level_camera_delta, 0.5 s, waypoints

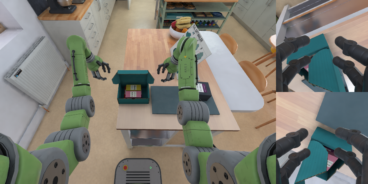R 165 559 520, -25 96 16, 37 24 -90, 40, tips 18 -28 147, 18 28 147, -18 28 147, -18 -28 147. L -223 564 536, 28 95 12, 36 -22 91, 37, tips 18 27 146, 18 -26 146, -18 -26 147, -18 26 147. Base. Head 0 55. Camera 736, 0 82 57, 100 0 0

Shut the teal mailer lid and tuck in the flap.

R500500500500500500499t500500500i500500500m500500500r500500500 L497496510505517504502t500501500i500499500m500499500r500501500 B500500500 E501500
